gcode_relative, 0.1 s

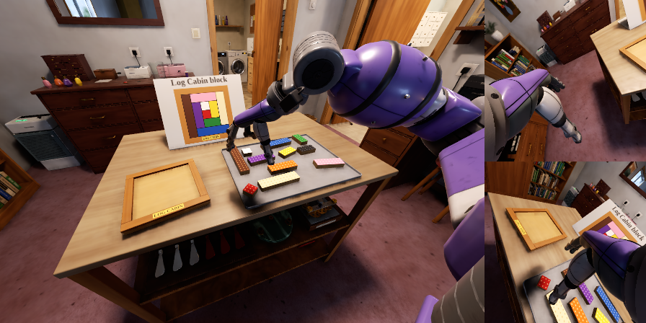R 460 -257 150, 0 0 -100, 93 35 0, 96, tips 15 -12 123, 23 104 125, 6 106 125, -10 41 66. L 462 353 246, 0 0 -100, -100 0 0, 96, tips 15 12 123, 21 -106 124, 4 -106 125, -12 -107 122. Base. Head -35 37. Camera 199 -50 376, 65 -46 -61, -58 -81 0

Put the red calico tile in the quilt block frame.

T1 G91 G1 X-1.0 Y-1.1 Z-16.2 A0.0 B0.0 C0.0 S78.8
T1 M100 (thumb) 0.0 3.4 0.3
T1 M100 (index) 0.5 -3.5 0.1
T1 M100 (middle) 0.0 -4.1 0.0
